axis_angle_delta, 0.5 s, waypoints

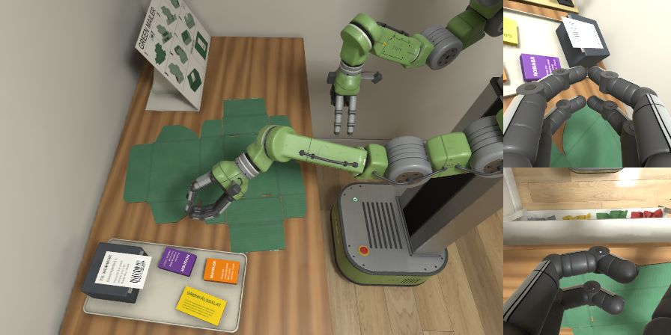R 381 -71 132, 0 0 -100, 0 100 0, 63, tips 18 25 95, 18 103 128, -18 103 128, -18 22 98. L 772 286 159, 77 44 -45, 63 -45 64, 0, tips 18 8 147, 18 -8 146, -18 -8 146, -18 8 146. Base. Camera 625 634 867, 1 -55 -83, -100 -2 0

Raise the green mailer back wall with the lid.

right position: 0.0 0.0 0.0; rotation: -0.07 0.99 -0.08 0.1; gripper: 6.2; index: 0.0 0.0 -0.1; middle: 0.0 0.0 -0.1; ring: 0.0 0.0 0.0
left position: -3.4 1.1 -3.0; rotation: -0.82 0.38 0.44 26.4; gripper: 0.0; thumb: 0.0 0.0 0.0; index: 0.0 0.0 0.0; middle: 0.0 0.0 0.0; ring: 0.0 0.0 0.0
base: 0.0 0.0 0.0
